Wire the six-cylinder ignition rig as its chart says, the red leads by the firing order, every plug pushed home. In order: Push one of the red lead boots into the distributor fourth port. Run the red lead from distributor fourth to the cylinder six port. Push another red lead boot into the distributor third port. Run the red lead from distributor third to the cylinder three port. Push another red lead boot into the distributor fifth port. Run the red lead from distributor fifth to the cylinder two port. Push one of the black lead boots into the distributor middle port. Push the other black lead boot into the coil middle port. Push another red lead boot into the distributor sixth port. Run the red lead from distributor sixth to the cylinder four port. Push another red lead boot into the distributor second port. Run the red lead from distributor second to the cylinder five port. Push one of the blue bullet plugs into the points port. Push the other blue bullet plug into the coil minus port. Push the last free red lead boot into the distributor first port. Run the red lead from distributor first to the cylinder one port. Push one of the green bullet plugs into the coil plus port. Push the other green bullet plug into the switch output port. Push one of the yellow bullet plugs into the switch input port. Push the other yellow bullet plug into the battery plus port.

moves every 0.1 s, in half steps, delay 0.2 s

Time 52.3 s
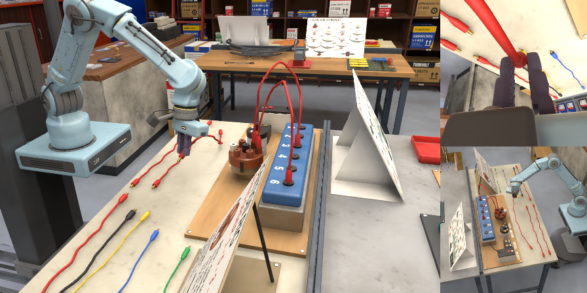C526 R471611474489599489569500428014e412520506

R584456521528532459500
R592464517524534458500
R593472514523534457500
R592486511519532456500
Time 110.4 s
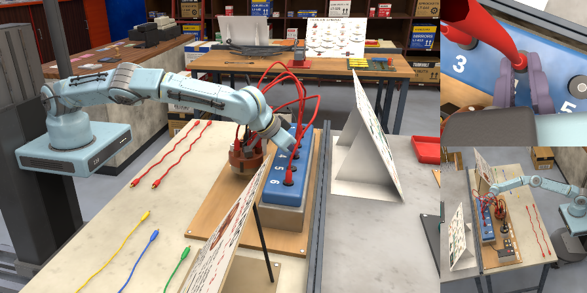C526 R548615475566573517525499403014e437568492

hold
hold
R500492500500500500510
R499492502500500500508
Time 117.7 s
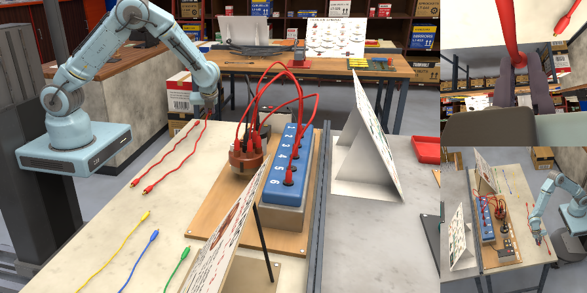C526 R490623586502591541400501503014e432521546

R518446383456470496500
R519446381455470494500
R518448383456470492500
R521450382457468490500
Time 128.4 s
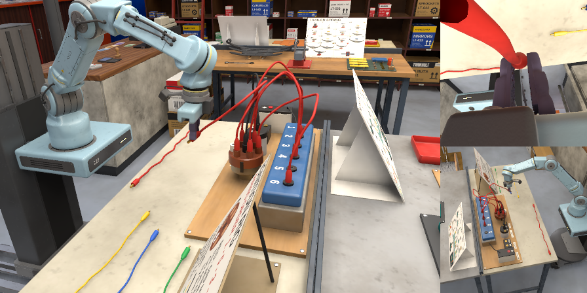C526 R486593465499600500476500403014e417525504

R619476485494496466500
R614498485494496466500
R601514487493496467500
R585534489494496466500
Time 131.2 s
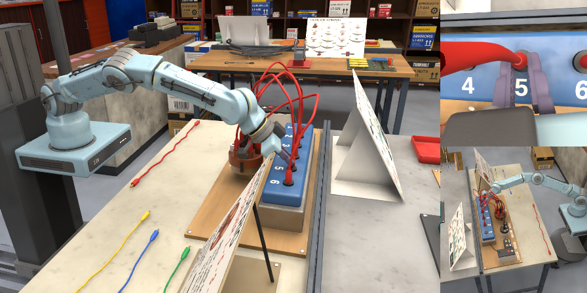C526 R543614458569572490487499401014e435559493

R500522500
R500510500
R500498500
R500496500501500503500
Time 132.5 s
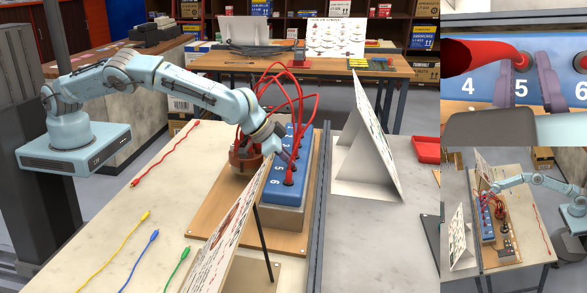C526 R544614458568573491487499401022e435559493

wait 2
R497500503
R494496504
R485482507
R471470508e467456490
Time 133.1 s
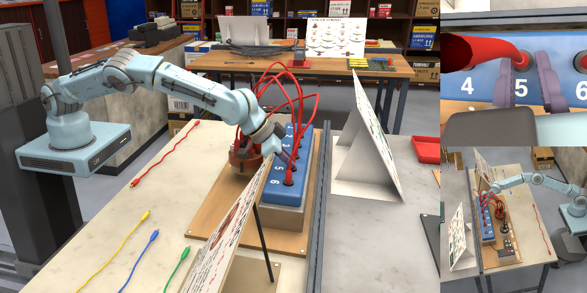C526 R543614458568573491487499401022e435558493

R454450508e452436491
R441438508501502503500
R433430509503510508500
R426428509504518517500
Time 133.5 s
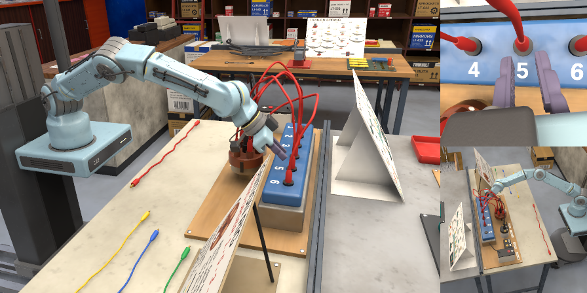C526 R536606460568573490487499401022e425544492

R428432505506528524500
R427440500508536529500
R426458491511540532500
R422476479515544534500
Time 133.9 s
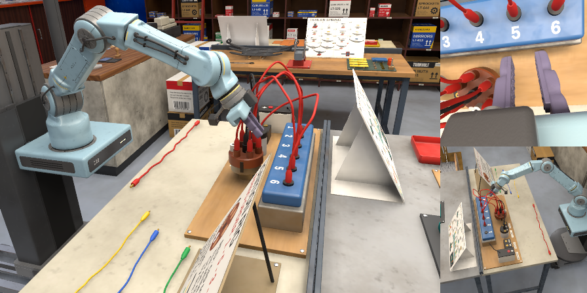C526 R520591461556581483471500404022e418527503

R421500466518542530500
R419516454519542529500
R420526453522542527500
R421534453524542528500
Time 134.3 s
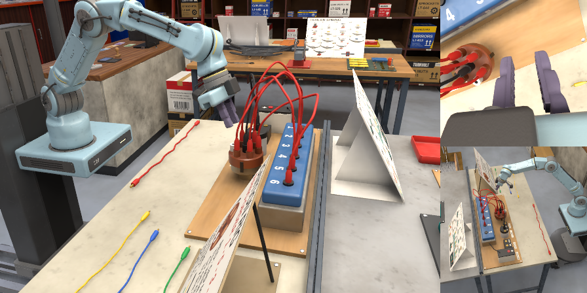C526 R502587456529594480442501418022e418524506

R424542457525540524500
R428548460528542521500
R429552461531542520500
R434554460530542518500
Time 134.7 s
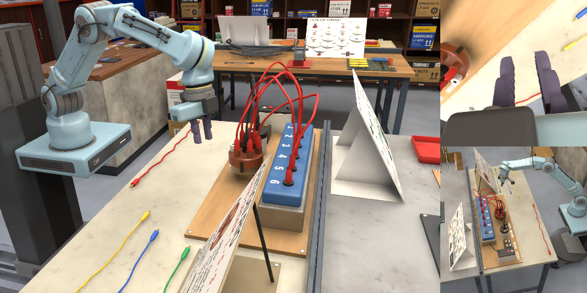C526 R485595446506599492419501441022e419531499

R433554462531542514500
R434552465532540512503
R438558466533540508500
R447564471534542506503
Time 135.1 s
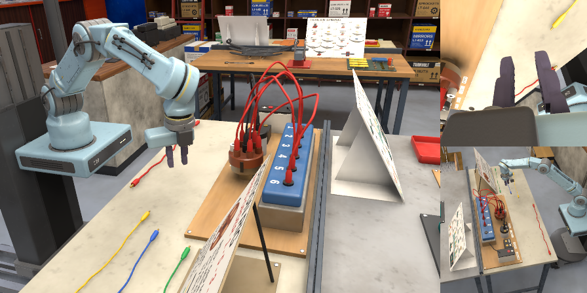C526 R470606438495599515405500469022e418542487

R454570474535542505500
R464574478534540500500
R475574480533540497500
R486570482531538497500
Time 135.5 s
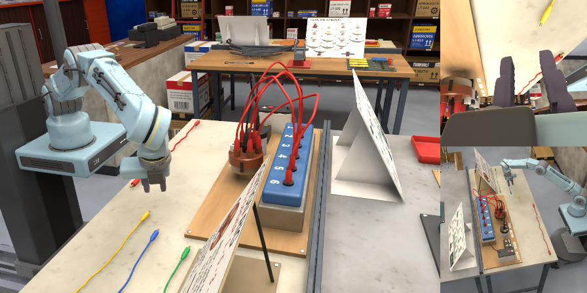C526 R459621431500591541400500501026e413557474

R497566484523530496500
R507554488515520495500
R509536493508510497500
R506524496
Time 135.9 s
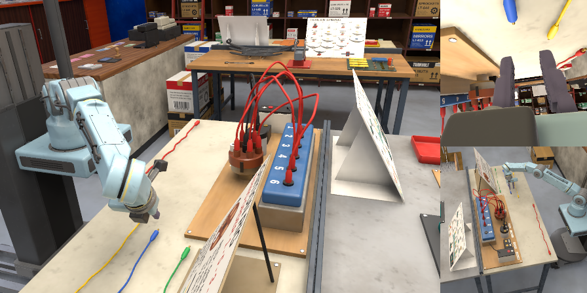C526 R457635428515581557403500526026e409574466

hold
R500502500
hold
hold
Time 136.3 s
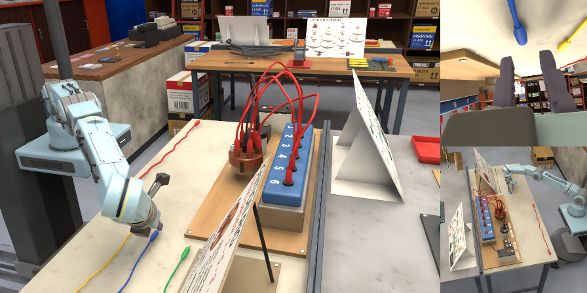C526 R458639427518579558404500529026e410578466

R498510499500498500493
R494520500
R494524500
R497522501
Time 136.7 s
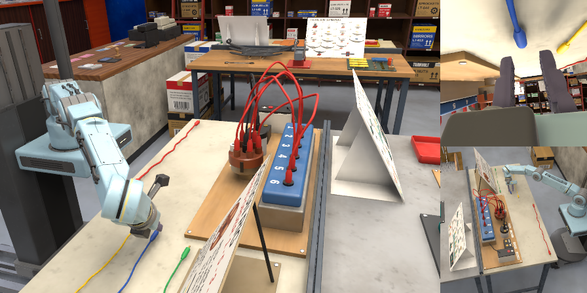C526 R457642427517579558404500528020e409579465

R500516500
R500508500
hold
hold
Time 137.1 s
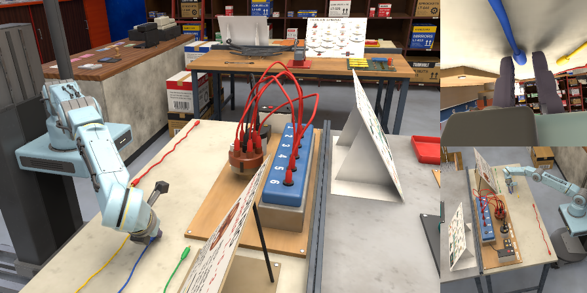C526 R457645427517579558404500528019e409581465

R501500498500500500481
hold
hold
hold
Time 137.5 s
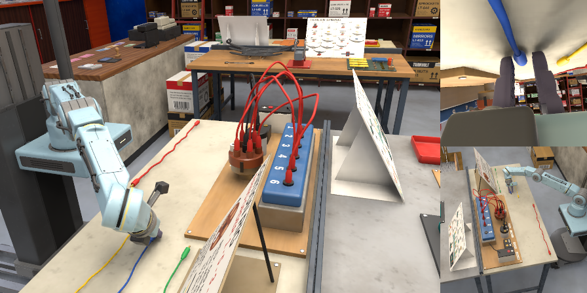C526 R457645427517579558404500528013e409582465

hold
hold
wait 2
R497490503497498501500
R493478508496496500500
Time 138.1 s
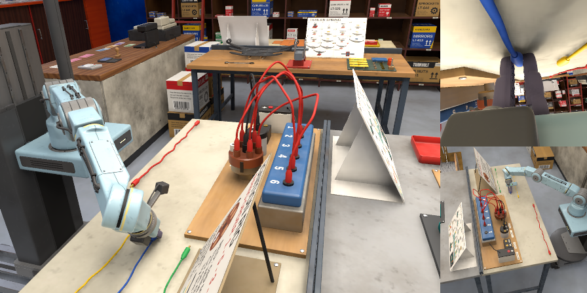C526 R457645427517579558404500528010e409582465

R490460520489492502500
R486452531483486504500
R485450546479484505500e497378542
R486462559477482504500e496380550
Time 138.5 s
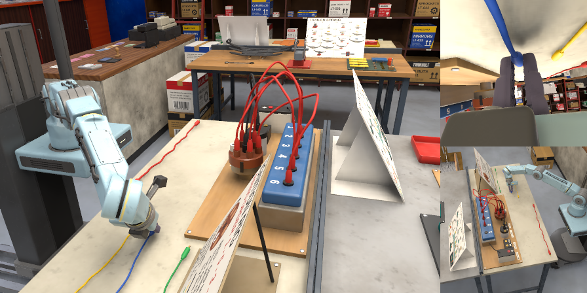C526 R456641429515582556403500525010e409571467

R487466568477480504500
R489468575474480505500
R490470584471478504500
R492468595468476501500
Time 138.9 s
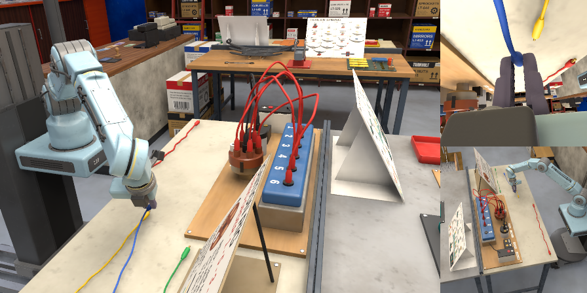C526 R453631443505592540400501509010e409539482

R493466604466474500500
R492464612464472499500
R492464612465472497500
R494464613464470493500
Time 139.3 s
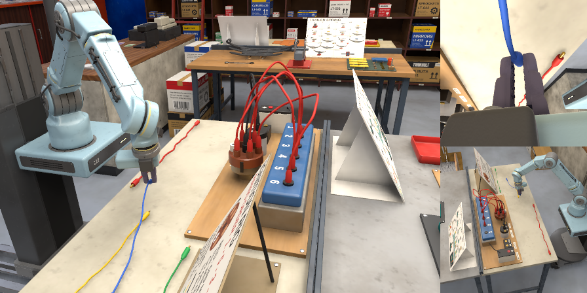C526 R451624465499599516400501491010e408517505

R496464614463470490500
R497466610465474491500e462448606
R504472604469476491500e462460584
R508478593475476488500e468472569
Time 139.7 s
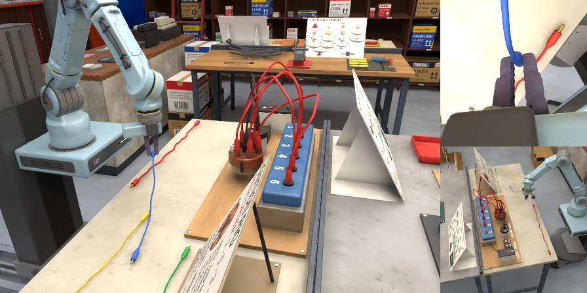C526 R449616490504599488405500469010e401503530

R512484586476480489500e475480561
R513488578479482488500e482488553
R516490572481484488500e488492549
R514490570483484489500e491492548
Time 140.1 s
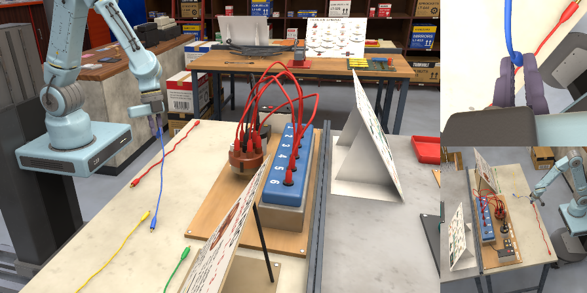C526 R451611510516594470412500453010e395498544

R516490572481482488500e492494550
R514490576480482486500e491496546
R516488583480482484500e493498542
R521484598477478481500
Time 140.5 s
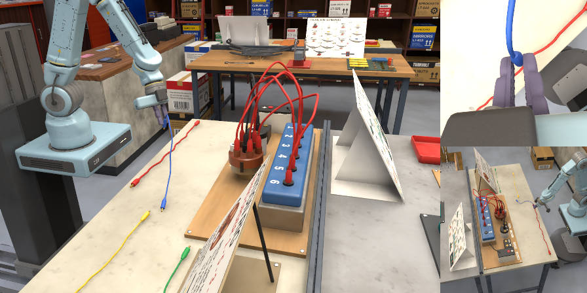C526 R454609526529587460419500441010e393497555

R526482612475474476500
R529484609476474474500
R536488586479476477500
R554496538486482482500
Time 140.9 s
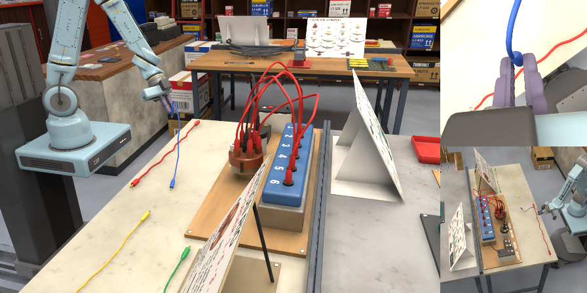C526 R459606548549573453431500428010e394498565

R569504487493490489500
R582510446497496497500
R589514422
R594516409
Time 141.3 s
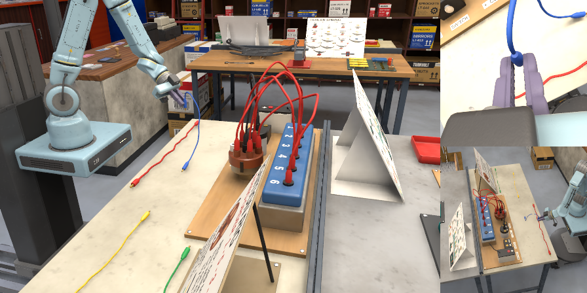C526 R471605553562562453440500420010e403502567

R591516411e562532472
R592516409
R591516412
R582522418
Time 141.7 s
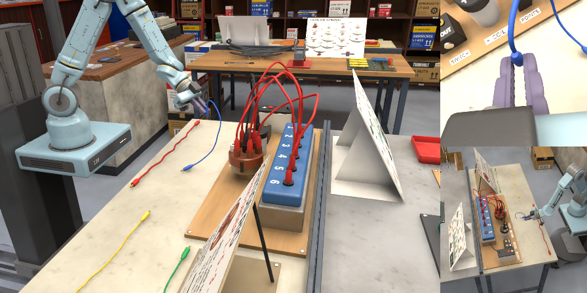C526 R492609535562562453440500420010e417509561

R571530431
R560538443e555548474
R549542456
R535542470
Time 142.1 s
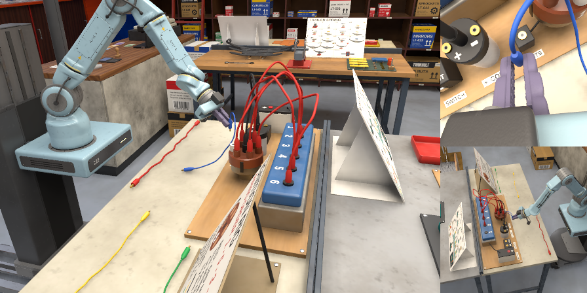C526 R509615520562562453440500420010e430519554

R522538476
R512528485
R505518493498500499500
hold
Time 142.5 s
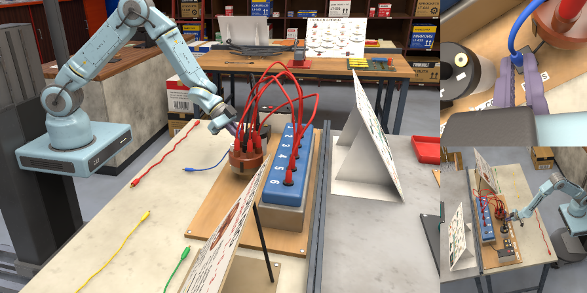C526 R516624514562562453440500420010e437526550

R501502498
hold
hold
R500502500
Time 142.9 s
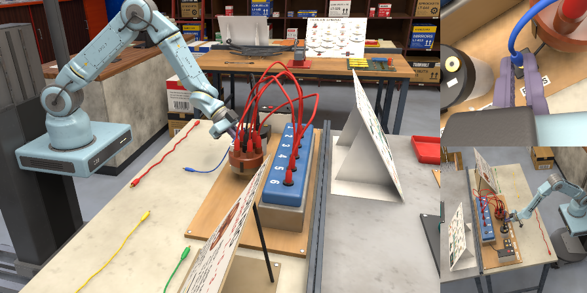C526 R516625513563562452440500420010e438527549

R500506500
R501510498
R501512498e504506482
R501512498e503506480
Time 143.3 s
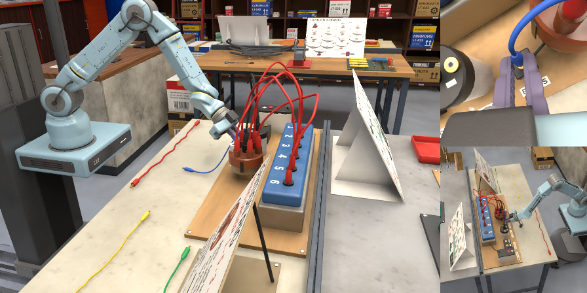C526 R517626513562562452440500420010e438528549

R501514498
R499514502
R499512502
hold
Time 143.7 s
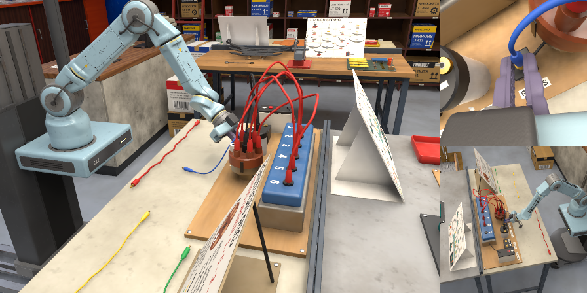C526 R517629513563561452439500420010e439529546

hold
R499512502
R499520502
R499526502
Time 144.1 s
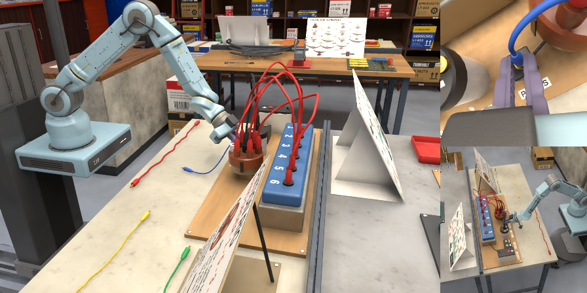C526 R517629513563561452439500420010e440530546

R500530500
hold
R499516502
R499506502
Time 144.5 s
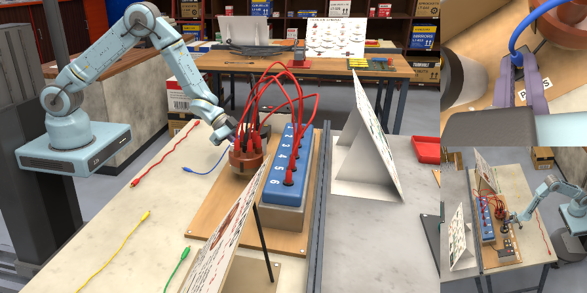C526 R517631513564560451439500421010e441531545

R499496502
R499494502
R499494502502500501500
hold
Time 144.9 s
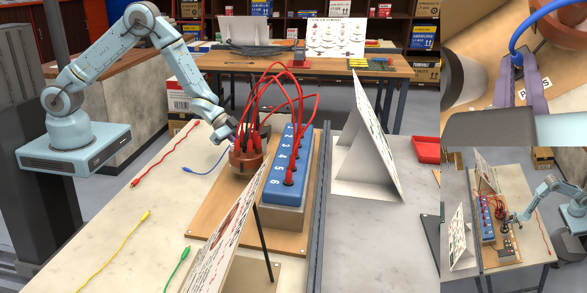C526 R517631513562562452439500420010e440530545

hold
R499494502500500500510
R499494502500500500508
hold
hold
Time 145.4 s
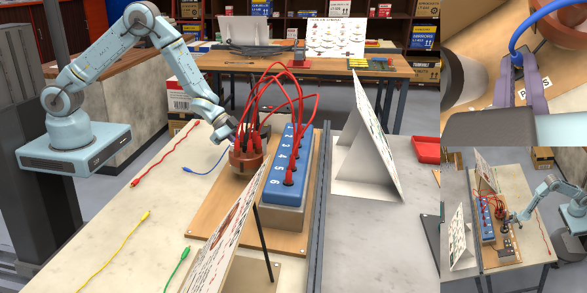C526 R517630513562562453439500420015e440530545

hold
hold
R499498504
R497494507
R487482517
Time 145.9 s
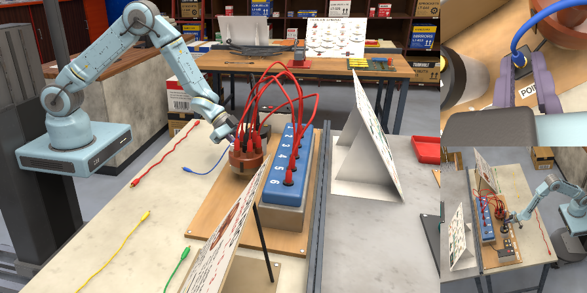C526 R517630513562562453439500420018e440530545

R476470525502500501500
R463458531505502508500e460454532
R456454532511504515500e452448542
R463464525513504518500e460458532
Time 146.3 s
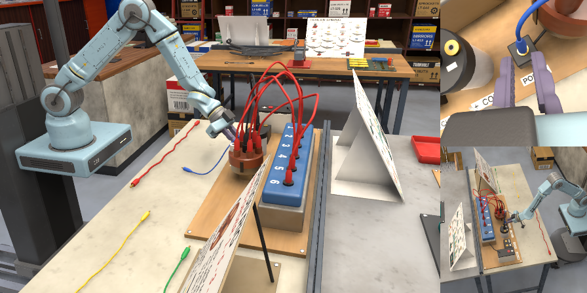C526 R511624518560565453439500421018e434523549

R476476512511504515500e472474517
R483484504512504513500e480482503
R483484504512504513500e481484495
R485484505510502512500
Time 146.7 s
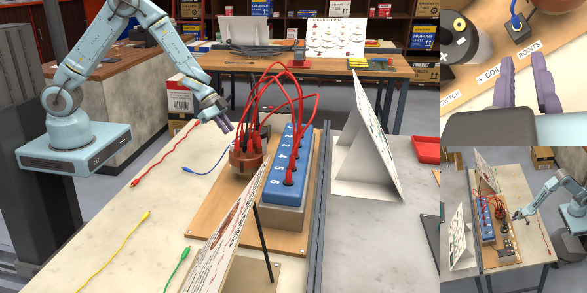C526 R505617522551575458436500423018e427516554

R486486508510502512500
R481482499513504516500
R476478495516506519500
R473472492519506522500
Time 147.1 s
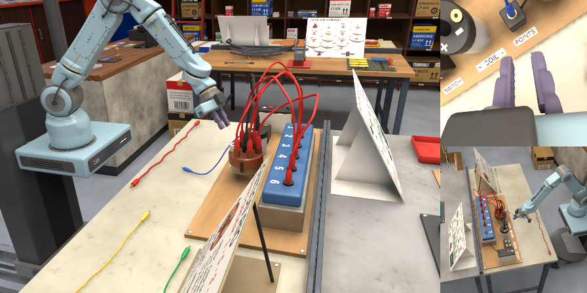C526 R502614523542583464435500424018e423513547

R471472491521504525504
R465476485525506529500
R456482481533510536507
R452504480541510539500
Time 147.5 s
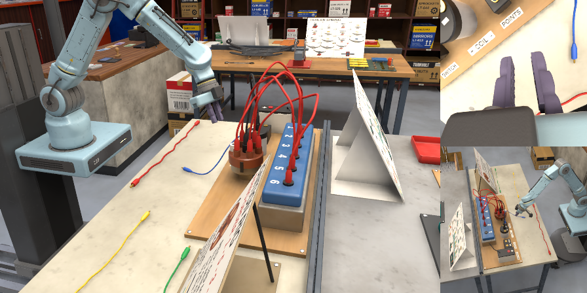C526 R495608521524594476431500428018e417511533

R450532479543510540511
R453552478543510540500
R451560477543512540503
R453560476543512538500
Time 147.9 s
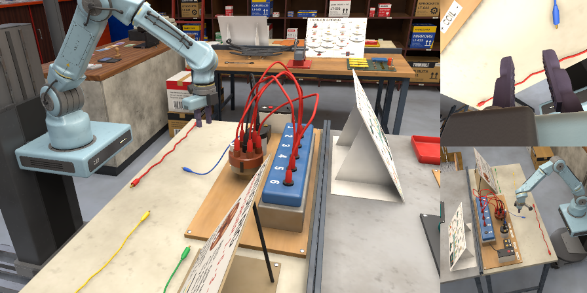C526 R485612517495600507426501433029e418517518

R455560479544510536500e523576417
R460562483542510535500e524586419
R468562488543510533500e527592429
R481560495537508527500
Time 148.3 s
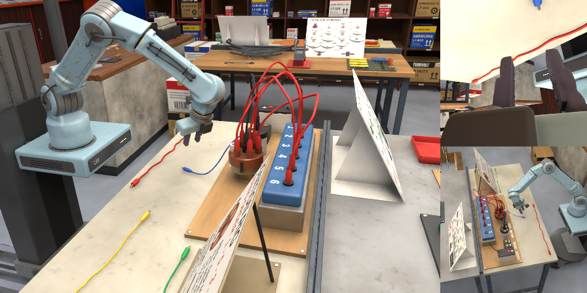C526 R475625512471587539420500440032e423534500

R490560498527506519500
R497546501515504510500
R499528502507502505500
R497514501
